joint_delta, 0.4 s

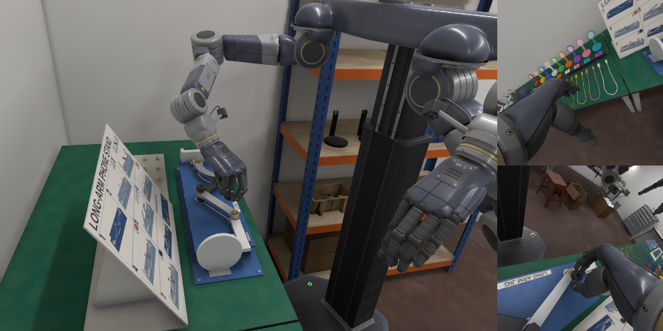R joints 31 85 -105 83 -56 63 100, 416 -42 127, 0 0 -100, -49 87 0, 22, tips 15 27 124, 24 64 126, 7 64 125, -10 42 56, -22 42 51. L joints 91 49 -41 123 65 -110 -1, 338 398 279, 0 0 -100, -100 0 0, 96, tips 15 12 123, 21 -106 124, 4 -106 125, -13 -107 122, -28 -104 102. Torso joints 619. Base. Camera 781 629 613, -47 -75 -47, -87 50 6

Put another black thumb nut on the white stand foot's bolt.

R455486498477496511476485t501507498i499495499m500497498r500499501l500500500 L500500500500501500500500 B500500500
